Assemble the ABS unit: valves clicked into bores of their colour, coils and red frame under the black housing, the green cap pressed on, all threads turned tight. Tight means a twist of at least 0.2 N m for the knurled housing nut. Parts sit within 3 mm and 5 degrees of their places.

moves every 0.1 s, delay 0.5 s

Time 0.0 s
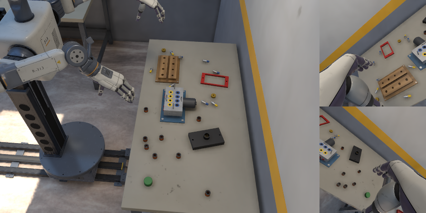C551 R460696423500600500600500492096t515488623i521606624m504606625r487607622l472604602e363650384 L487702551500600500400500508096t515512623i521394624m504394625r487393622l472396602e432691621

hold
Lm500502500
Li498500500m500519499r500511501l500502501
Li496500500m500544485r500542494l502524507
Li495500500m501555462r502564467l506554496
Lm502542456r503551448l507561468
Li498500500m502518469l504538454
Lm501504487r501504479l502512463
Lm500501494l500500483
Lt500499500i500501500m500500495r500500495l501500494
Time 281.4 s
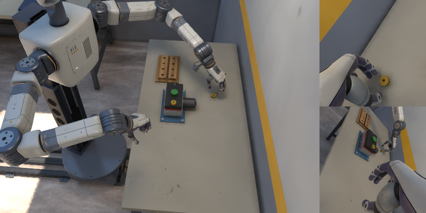C551 R481732403523597489541500591044t515517624i524576625m506576626r490540566l478539559e385695367 L572778506500600500418500557039t515481625i524427625m506427625r490460566l479461559e503710584

R527518551500487505500t500498500i500501500m500502500r500500501l500500501e552508526
R527518550501487505500e552508531 L500501500
R528519551501487505500t500497501m500502501e552507536 L500501500
R528518551501487505500
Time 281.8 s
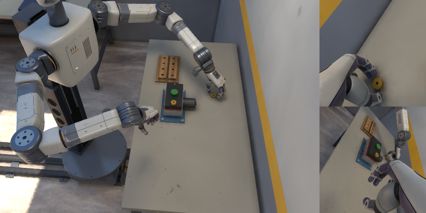C551 R489738418518598493528501596034t515522624i524571625m506571625r490540566l479539559e401697370 L572783503500600500418500557039t515481625i524427625m506427625r490460566l479461559e504713580

R528519552500487506500 Lt500499499
R527517549501487505500
R525517546501488505500e539508553
R520514537500490503500
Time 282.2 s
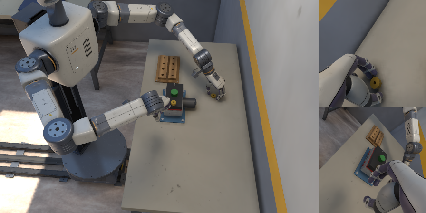C551 R500745438512599497510502599032t515523624i523570625m506571625r490540566l479539559e422699381 L572785503500600500418500557039t515481625i524427625m506427625r490460566l479461559e504713580

R514512526500493502500 Li500499500
R508512515
R504511505500499500500
R501512501
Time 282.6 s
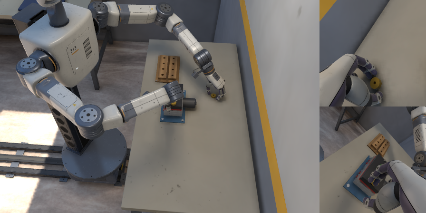C551 R511752459504600499492501600034t515522624i523571625m506571625r490540566l479539560e442703399 L572786503500600500418500557038t515480624i524427625m506427625r490460566l479461559e504714580

R500512499500500500500
R500510500
hold
hold
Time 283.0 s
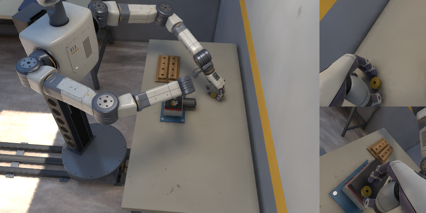C551 R517757470500600500481500598034t515522624i523571625m506571625r490540566l479539560e451706415 L572786503500600500418500557038t515480624i524426625m506427625r490460566l479461559e504714580

hold
Lt500496500i500504500m500505500
L500500500501500499500
L500500500500500500500i500504500
